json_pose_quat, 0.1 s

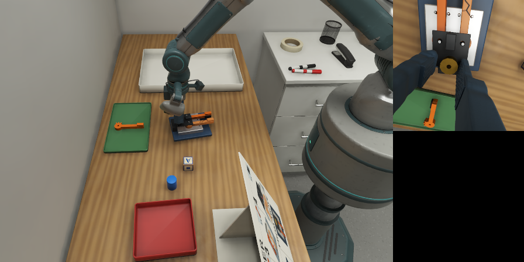R 610 181 68, 1 0 -100, -45 89 -1, 33. Base. Camera 282 788 736, 27 -63 -73, -91 -42 3
{"arm": {"position": [0.610, 0.181, 0.068], "rotation": [0.003, -0.231, 0.973, -0.002], "gripper": 0.033}, "base": [0.000, 0.000, 0.000]}

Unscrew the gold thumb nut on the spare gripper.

{"arm": {"position": [0.619, 0.181, 0.068], "rotation": [0.005, 0.046, 0.999, 0.002]}}
